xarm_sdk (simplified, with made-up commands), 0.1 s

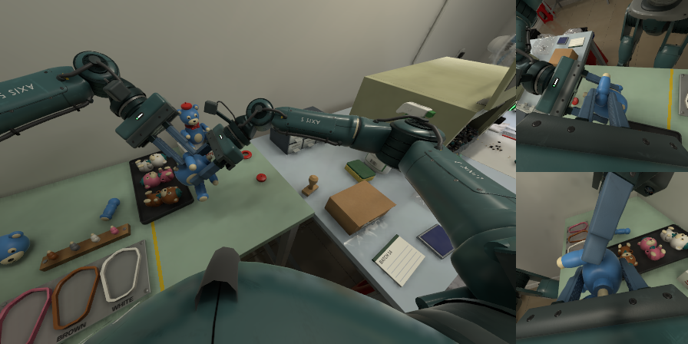R 431 91 156, -22 84 -50, 97 25 0, 62. L 429 97 206, -41 -60 -68, -37 80 -48, 22. Base. Camera 109 -14 451, 70 -12 -71, -17 -99 0
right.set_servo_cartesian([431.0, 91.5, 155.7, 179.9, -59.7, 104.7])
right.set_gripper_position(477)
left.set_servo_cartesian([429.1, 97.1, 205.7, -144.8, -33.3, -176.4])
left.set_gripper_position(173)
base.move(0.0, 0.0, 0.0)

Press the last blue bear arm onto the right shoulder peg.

right.set_servo_cartesian([430.7, 91.6, 158.0, 179.4, -59.9, 105.2])
right.set_gripper_position(402)
left.set_servo_cartesian([428.3, 98.3, 213.6, -145.0, -33.4, -176.3])
left.set_gripper_position(0)
base.move(-0.2, -0.1, 0.0)
